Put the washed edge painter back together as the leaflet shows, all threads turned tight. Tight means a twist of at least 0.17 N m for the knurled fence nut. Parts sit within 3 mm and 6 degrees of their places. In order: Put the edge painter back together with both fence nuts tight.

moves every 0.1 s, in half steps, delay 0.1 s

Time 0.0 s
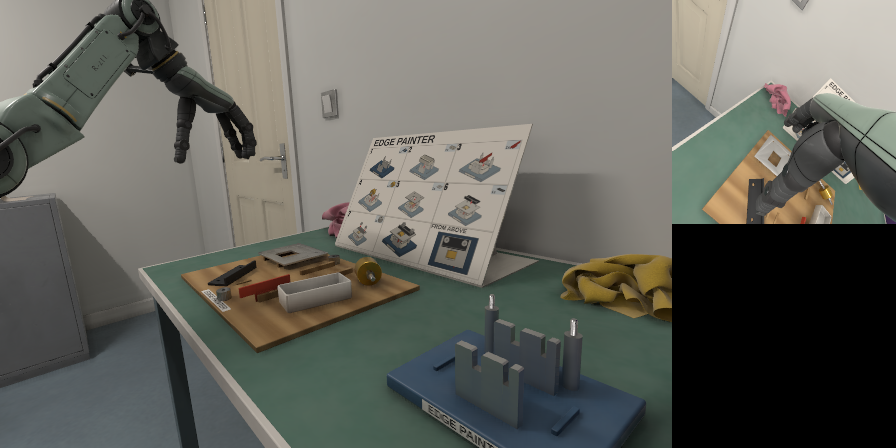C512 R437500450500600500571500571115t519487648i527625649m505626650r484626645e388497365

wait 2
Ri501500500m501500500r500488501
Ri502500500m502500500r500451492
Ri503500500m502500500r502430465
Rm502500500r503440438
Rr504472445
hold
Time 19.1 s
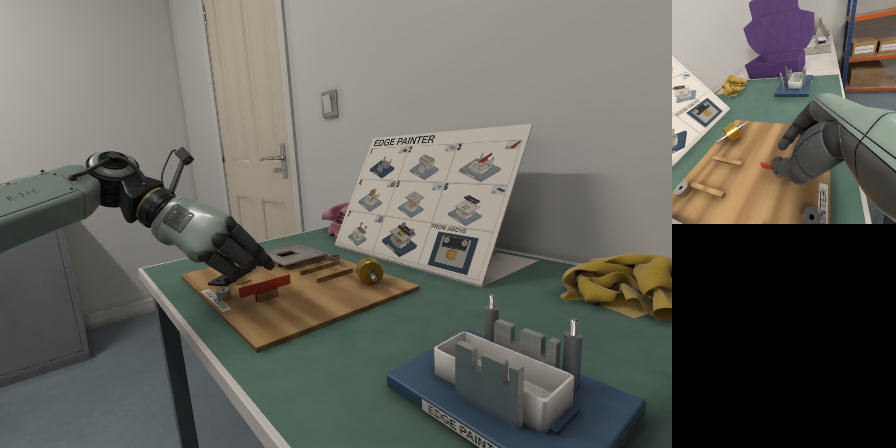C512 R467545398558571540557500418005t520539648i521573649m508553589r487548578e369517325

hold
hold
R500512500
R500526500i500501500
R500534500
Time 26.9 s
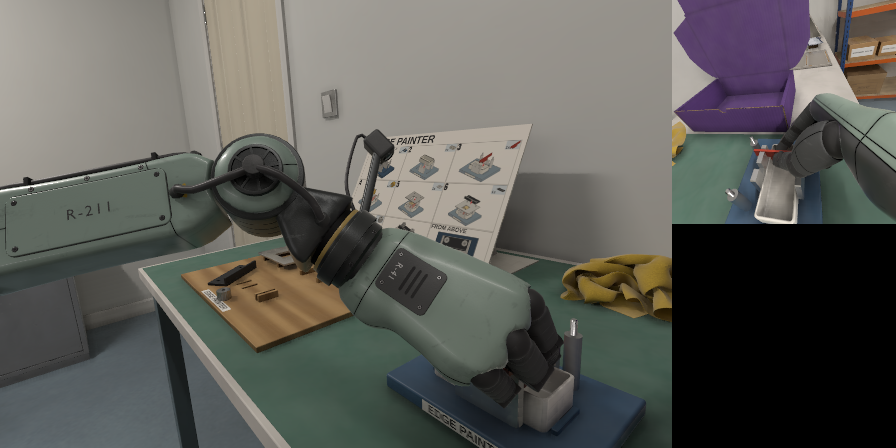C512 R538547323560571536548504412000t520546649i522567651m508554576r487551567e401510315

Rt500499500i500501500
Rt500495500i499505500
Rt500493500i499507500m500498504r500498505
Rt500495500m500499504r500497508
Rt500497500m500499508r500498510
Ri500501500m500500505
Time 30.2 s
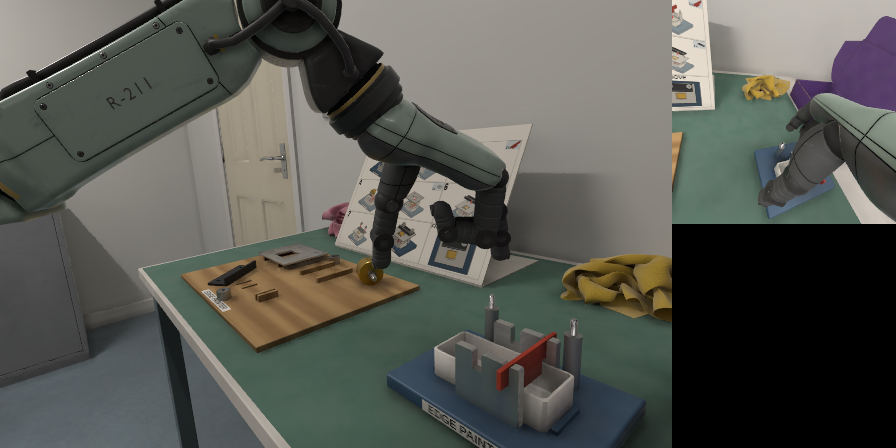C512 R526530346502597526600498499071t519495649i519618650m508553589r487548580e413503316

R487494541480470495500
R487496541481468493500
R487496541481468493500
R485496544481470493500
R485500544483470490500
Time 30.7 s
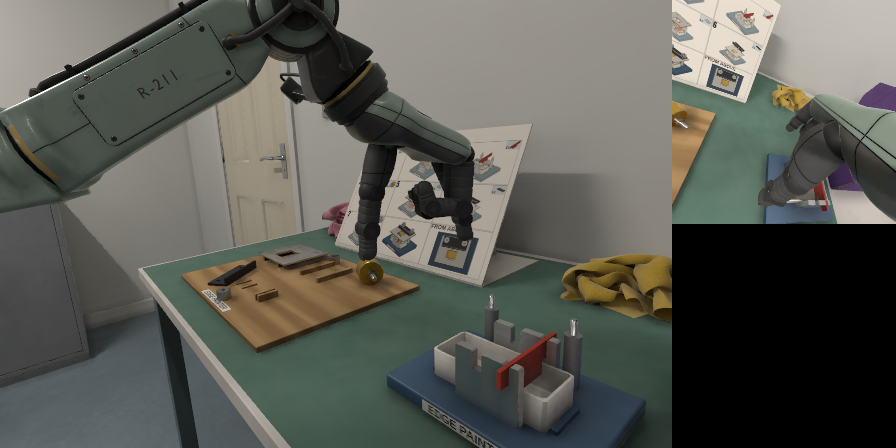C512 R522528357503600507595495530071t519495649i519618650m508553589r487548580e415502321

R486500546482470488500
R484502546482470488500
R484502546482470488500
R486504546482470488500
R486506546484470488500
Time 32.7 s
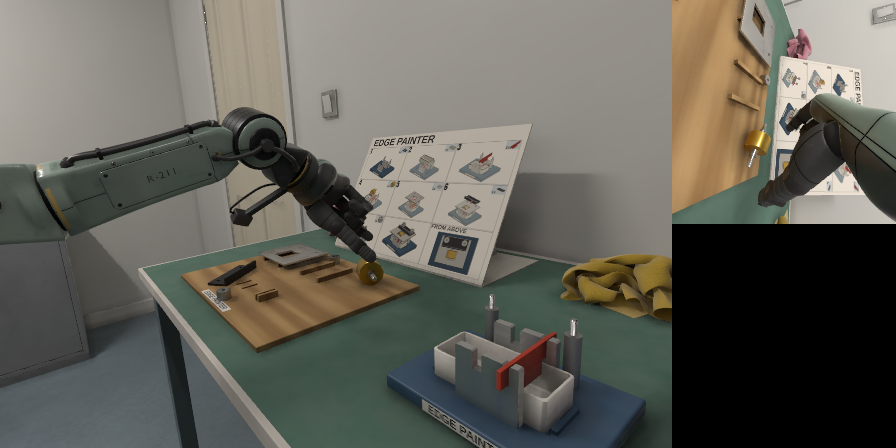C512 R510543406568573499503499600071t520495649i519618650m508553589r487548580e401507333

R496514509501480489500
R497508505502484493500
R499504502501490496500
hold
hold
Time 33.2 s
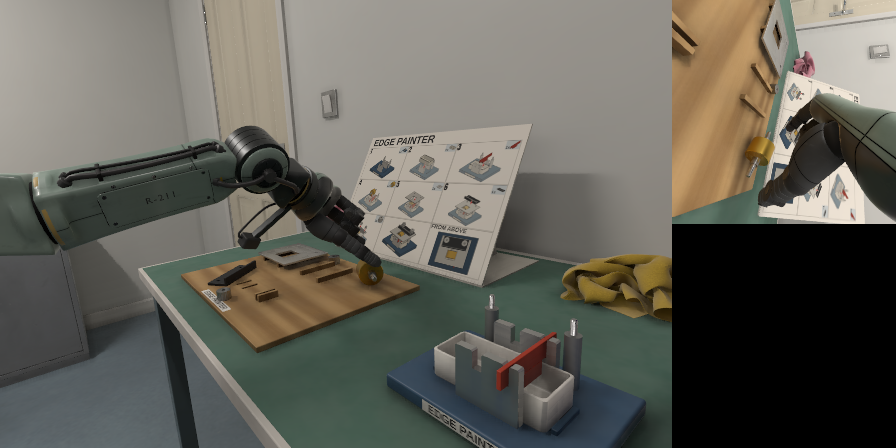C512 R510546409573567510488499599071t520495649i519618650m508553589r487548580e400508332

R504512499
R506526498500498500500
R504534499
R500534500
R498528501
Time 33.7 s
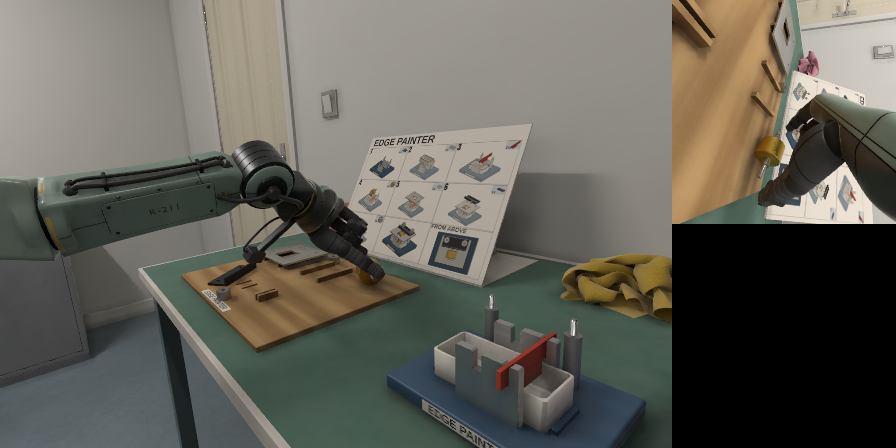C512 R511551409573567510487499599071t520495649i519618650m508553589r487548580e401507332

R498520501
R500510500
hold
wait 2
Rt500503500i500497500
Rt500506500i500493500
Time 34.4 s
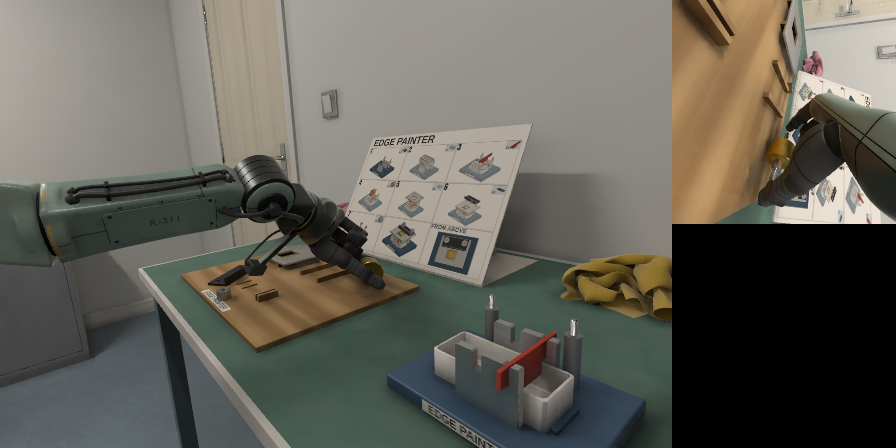C512 R511555409573567510487499599071t520495649i519618650m508553589r487548580e401507332

Rt500509500i500491500
Rt500510500i500490500
Rt499500500i500499500
Rt500507501i501492501m500500499r500500499
Rt501518500i502481500m500500496r500500496
Rt501529499i502471499
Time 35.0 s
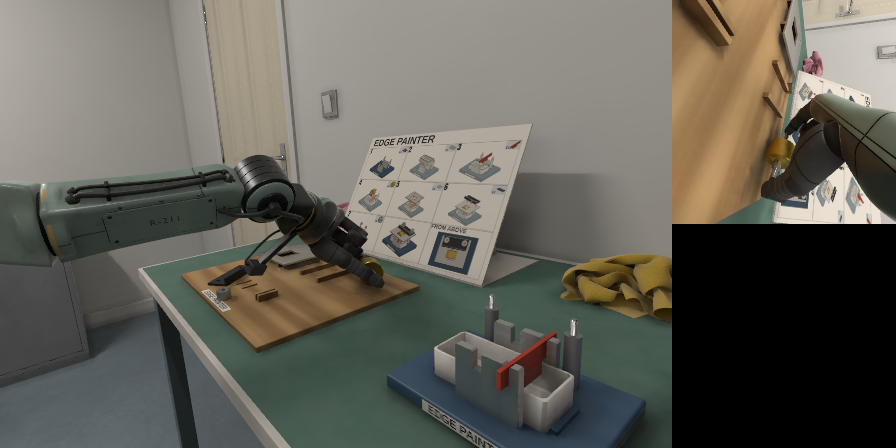C512 R511555409573567510487499599057t519504649i520607650m508553589r487548579e401507332

Rm500500496r500500496
Rt501528498i502471498m500500496r500500497
Rm500500496r500500497
Rm500500496r500501497
Rm500500496r500501497
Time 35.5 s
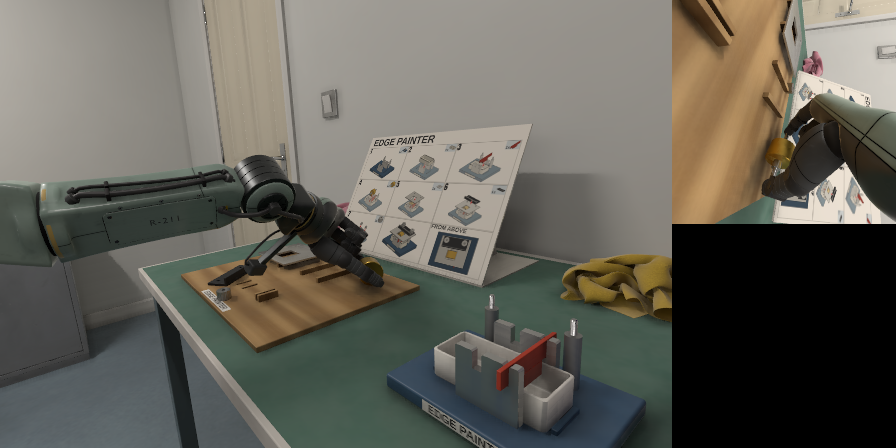C512 R511555409573567510487499599055t519506649i519606650m508553582r487549573e401507332

R500490500
R500474500m500500497r500501497
R501452496501506502500
R504434486500512508500m500501498r500501498
R509426473502518514500
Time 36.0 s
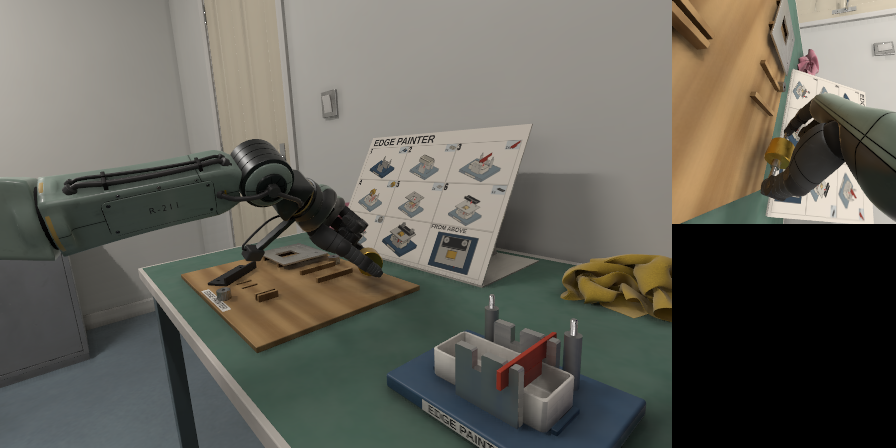C512 R511548408572569508490499599055t521506649i520606650m508553577r487550569e401507332

R517428456505524519500t499528498m500501499r500501499
R521440442506528521500
R525448433507528523500
R525456428507528523500
R526462424508528523500
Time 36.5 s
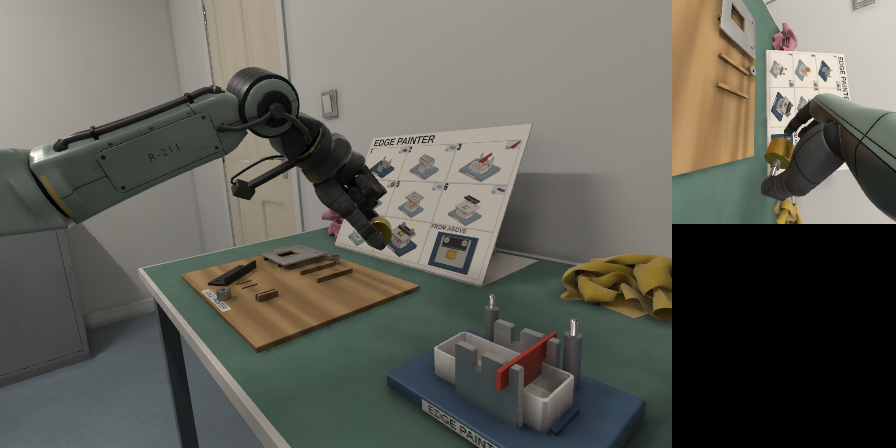C512 R515533393558581497514493599055t521506649i520606650m508554576r487551568e404506330

R528468421508528523500
R529472419508526523500
R529478419508526523500
R528486417508526523500
R532492414508526521500
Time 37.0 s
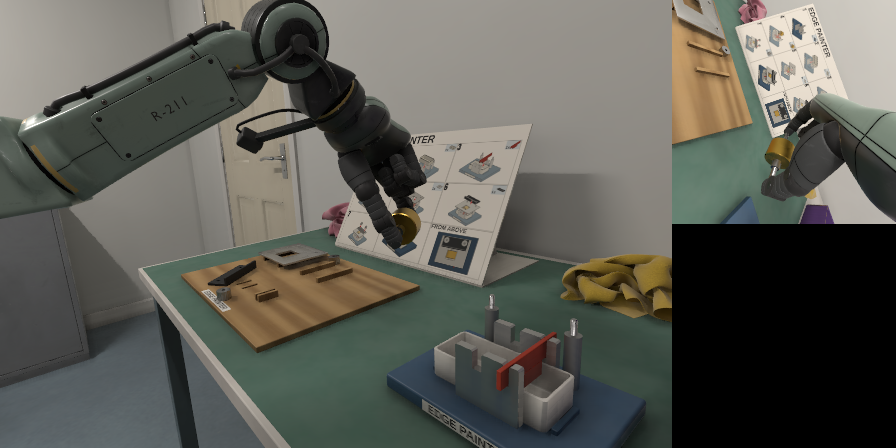C512 R522527371538592493540491591055t520506649i520606650m508554576r487551568e412503324

R531500412506528521500
R533506410508528521500
R533512410508528521500
R533522410508528521500
R531532410509528518500
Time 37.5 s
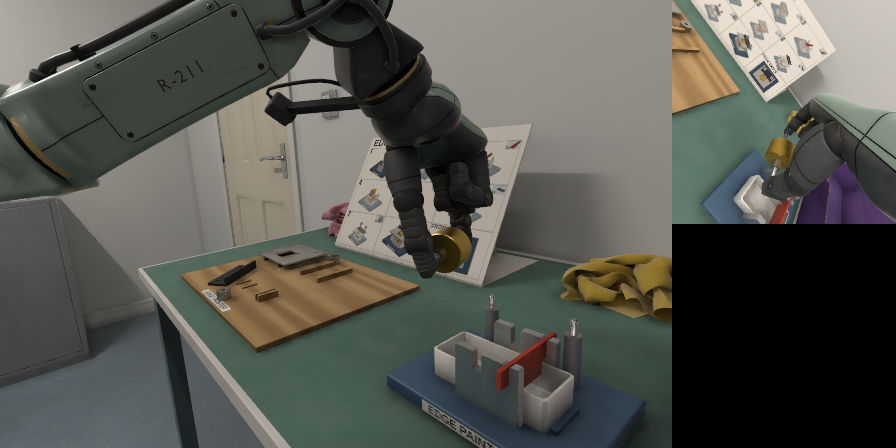C512 R530530346516598494564494576055t520506649i520606650m508554576r487551568e421498316

R527536420509526516500
R522534438508522512500
R516528460507516509500
R507522479505512505500
R502510491502508501500
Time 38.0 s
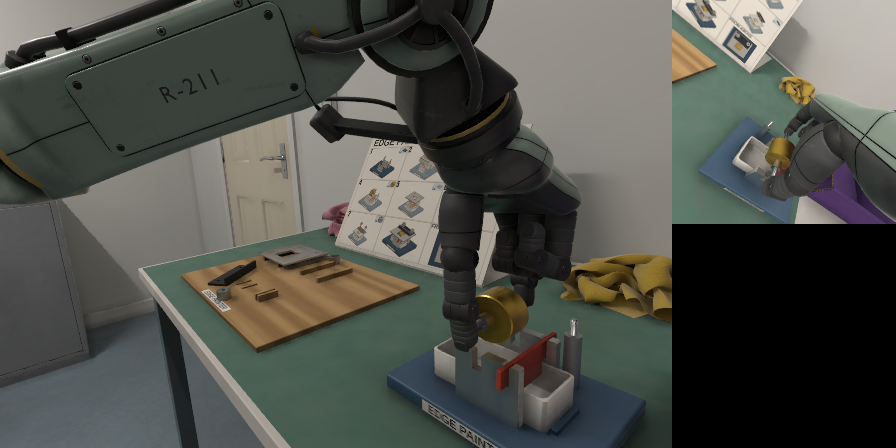C512 R535540329502600501579498561055t519506649i520606650m508554576r487551568e427493308

hold
R500498500
hold
hold
hold
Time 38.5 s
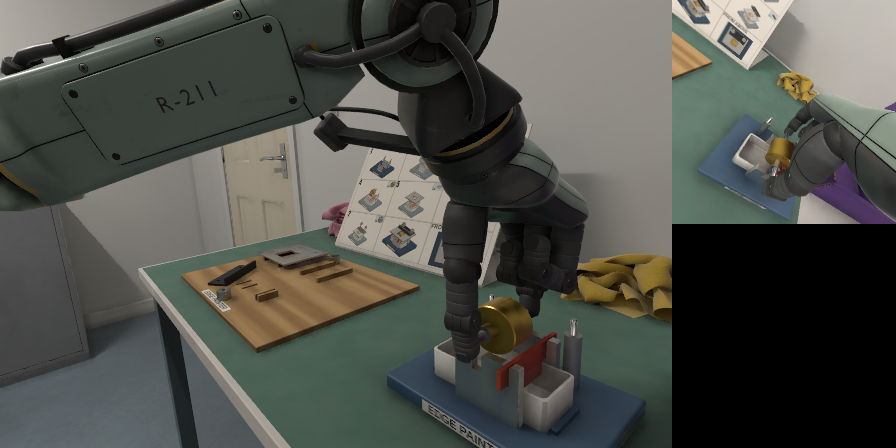C512 R535541328501600501581498559055t519506649i520606650m508554576r487551568e427493308

R499498502501500498500
R499502502
R498506501
R498506501
R500506500
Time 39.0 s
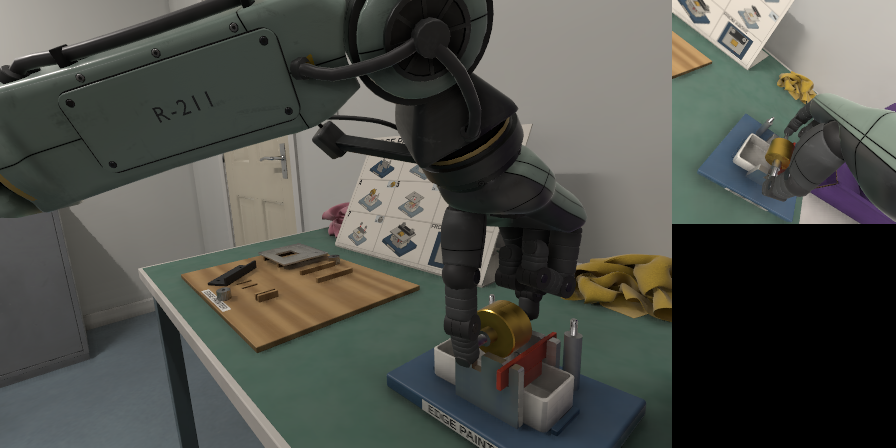C512 R535543328502600502580497559055t519506649i520606650m508554576r487551568e427494308

R500504500
R499504498
R498506499
R498508501
R498512501
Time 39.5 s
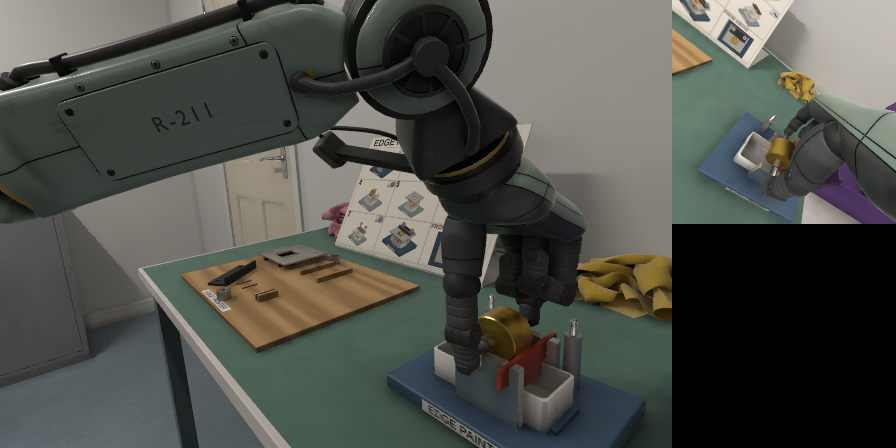C512 R535544328503600502580496559055t519506649i519606650m508554576r487551568e426494308

R498516501
R498518501
R500514500
R500504500
hold
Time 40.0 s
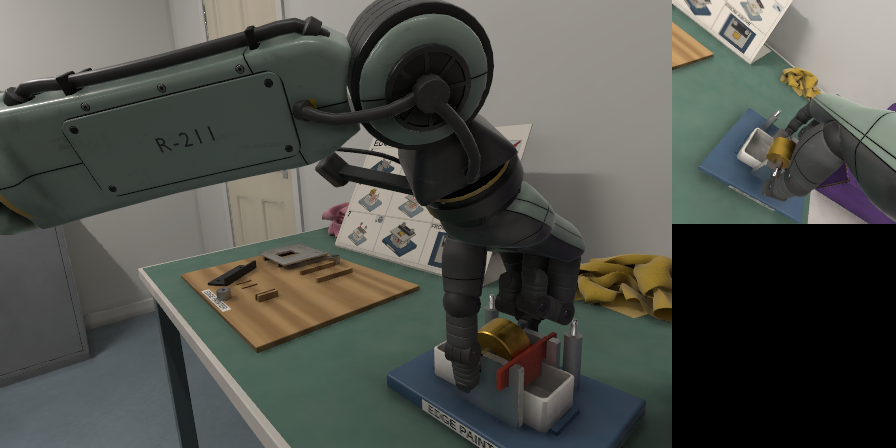C512 R535548328502600502581497559054t519506649i520605650m508554576r487551568e426494308

Rt502528498i502473498
hold
hold
R500496500499500502500
R500496500497498505500
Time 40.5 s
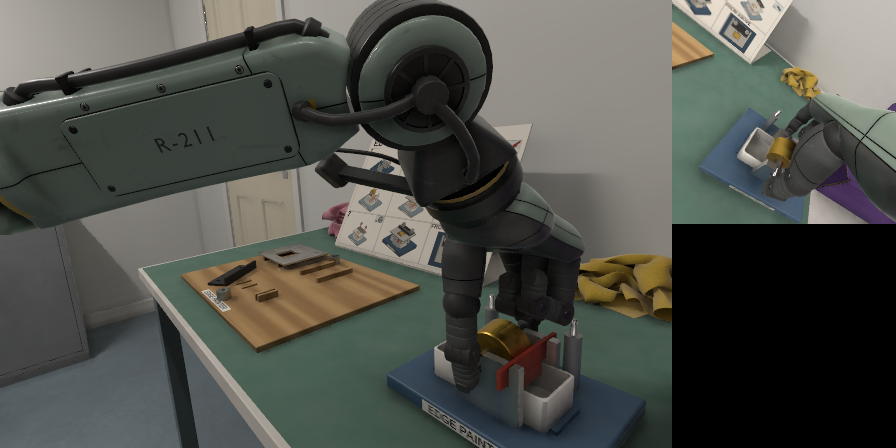C512 R535548328502600502581497559054t519506649i519605650m508554576r487551568e426494308

R501496502495496505500
R502494501495496505500
R501496502497498505500
R501502502
R500504500
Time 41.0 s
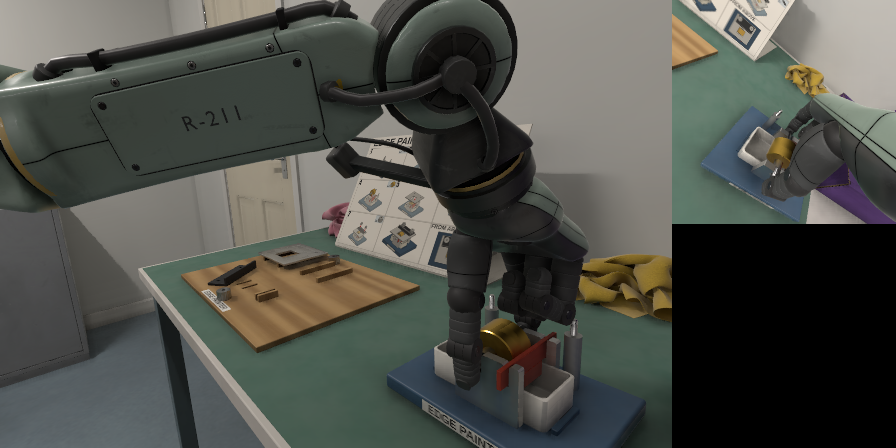C512 R535548328497600498579503561054t520506649i519604650m508554576r487551568e430491308

R500500500
Rt501524499i501484500
Rt501520499i501487500
Rt501518499i501489500
R500494500t500511500i500493500
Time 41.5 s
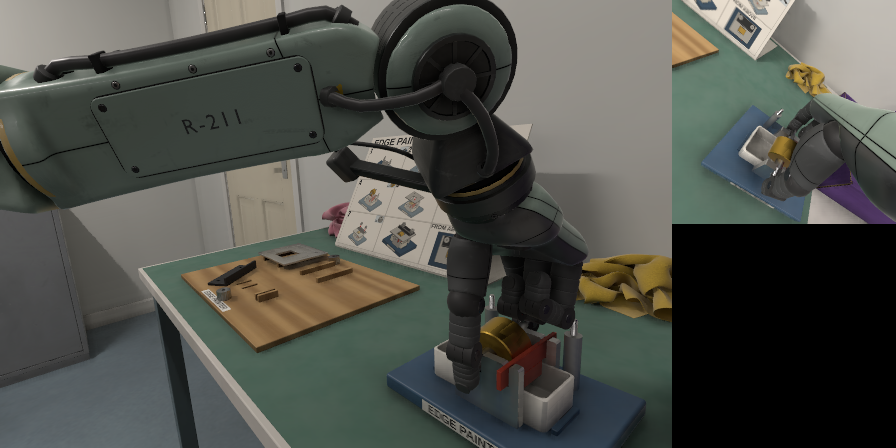C512 R535549328497600498579503561052t520506649i520601650m508554576r487551568e430491308

R501478502t500502500i500498500
R500456500498500499500t499500500i500499500
R500434500496500495500t500500501i500499500
R499422498496502493500t500499500i500501500
R502412493493502490500t500498500
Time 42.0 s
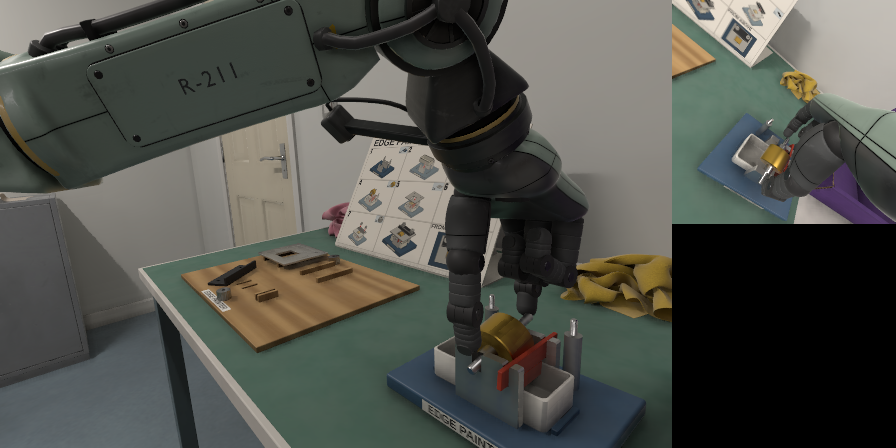C512 R536538328500600497579502561053t520505649i520602650m508554576r487551568e429491309

R507416488489504484500t500494500i500508500m500499506r500498505
R507442479486506479500t500491500i500511500m500500507r500497508
R504474476481506476500t500489500i500513500m500500507r500497508
R499498475480506472500i500509500m500500507r500499507
R496512478479504471500m500499506
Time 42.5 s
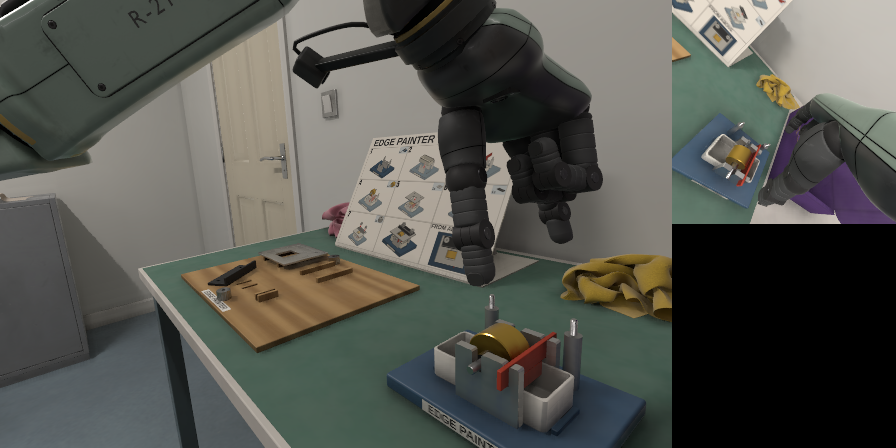C512 R538522323519597483582494557071t520494649i520615650m508554584r487548576e425495310

R490524488478504473500t500501500
R488532501478504473500t500502500m500500502r500500501
R486542516478502473500t500502500
R483546530478500473500
R484546538481500476500
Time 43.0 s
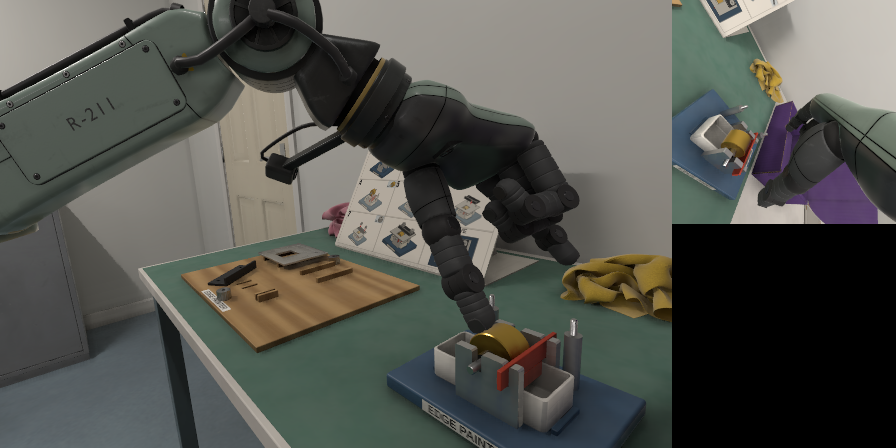C512 R536530322541584464581485557072t520494649i520618650m508553589r487548579e409506313

R488540537484500482500
R494532529488500489500
R497520518494500493500
R498510507497500497500
hold
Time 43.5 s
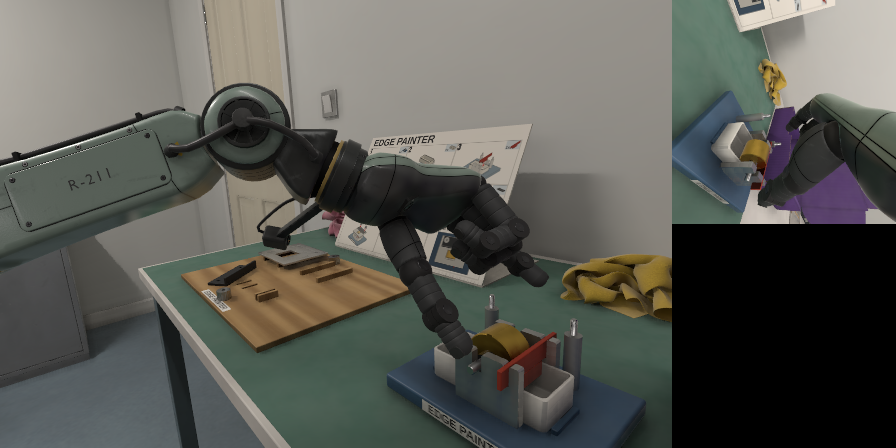C512 R534538329551573455579481559072t520494649i520618650m508553589r487548579e400510317

hold
R492498517503500503500
R483498534505500505500
R473498551507500509500
R466498564507498510500
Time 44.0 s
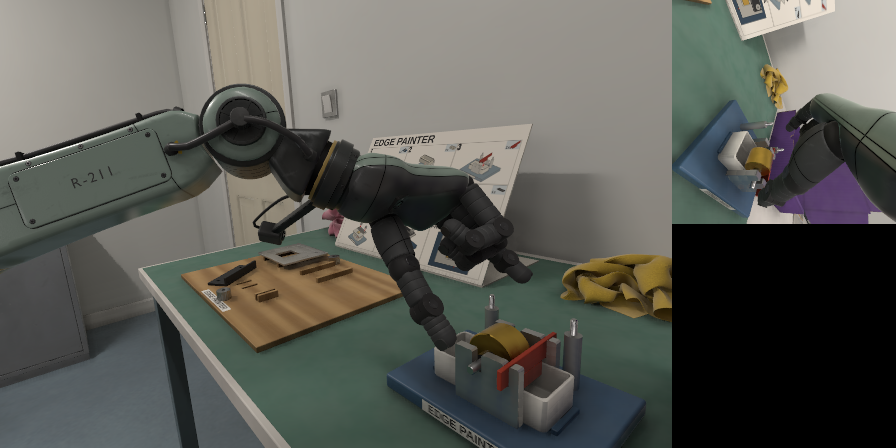C512 R531538334549575456579482558072t520494649i520618650m508553589r487548579e399510318

R460498578510498512500
R454502588512500513500
R453502592513500515500
R453502592511498516500
R455502592511498516500
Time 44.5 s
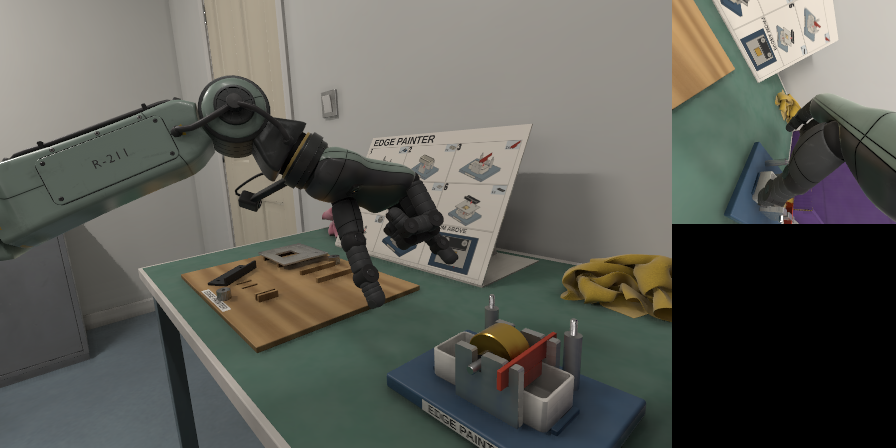C512 R519538358540585465581486557072t520494649i520618650m508553589r487548579e397510324

R455506592513498515500
R455508590512498513500
R453508590512500513500
R455508592513500515500
R458508593511498516500
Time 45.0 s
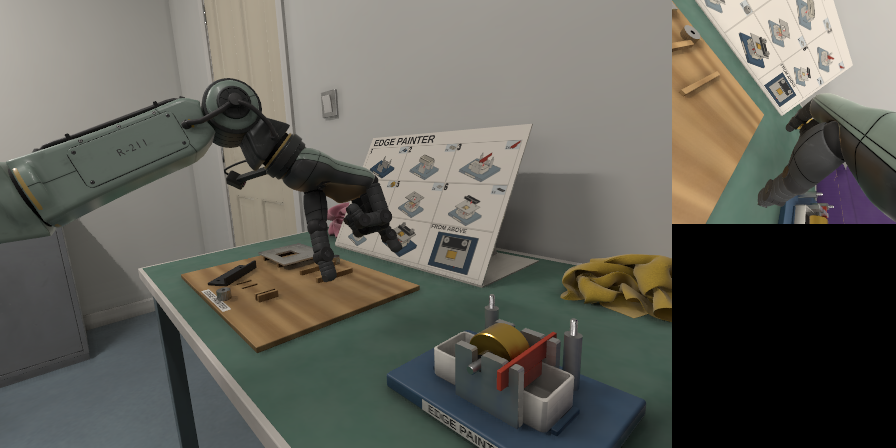C512 R507540384529592475582490557072t520494649i520618650m508553589r487548579e397509332

R455508592511498516500
R455510592512498513500
R455510592512498513500
R457508591512498513500
R457510591512500513500
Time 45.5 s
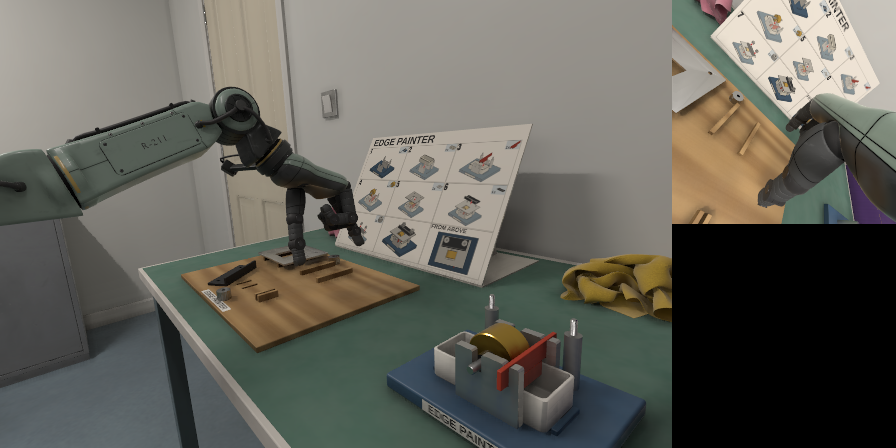C512 R494543410517597485582495557072t520494649i520618650m508553589r487548579e399505342

R455510592512500513500
R455508592512498513500
R455508592512498511500
R455508590512498511500
R454508588512498511500
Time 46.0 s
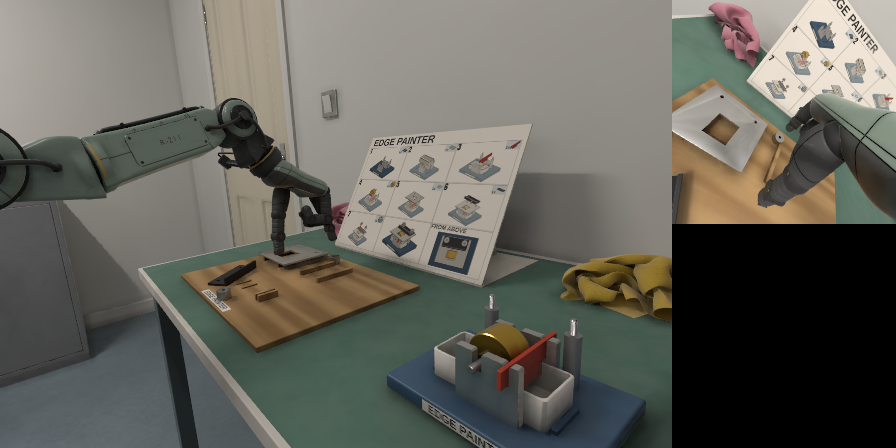C512 R482546436505600495582499557072t520494649i520618650m508553589r487548579e400500353

R460504578508500506500
R468502563505500503500
R478502546
R483502530
R490500515
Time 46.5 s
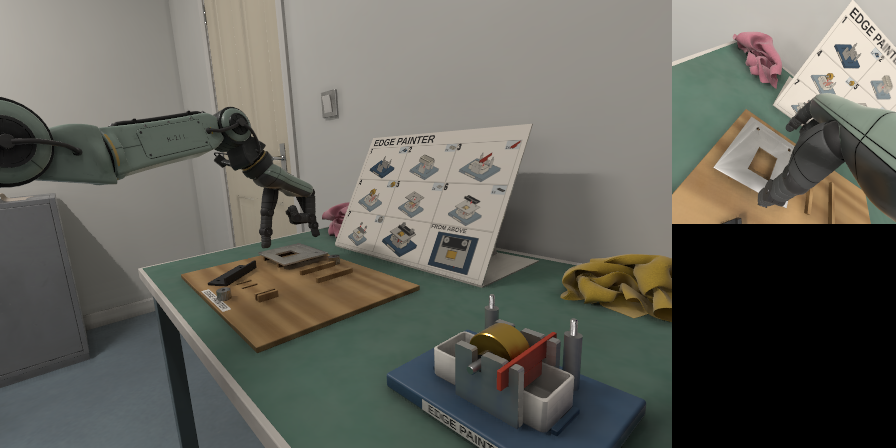C512 R473548454500600500582500558072t520494649i520618650m508553589r487548579e400493363

hold
hold
R502500499
hold
Rm500500502
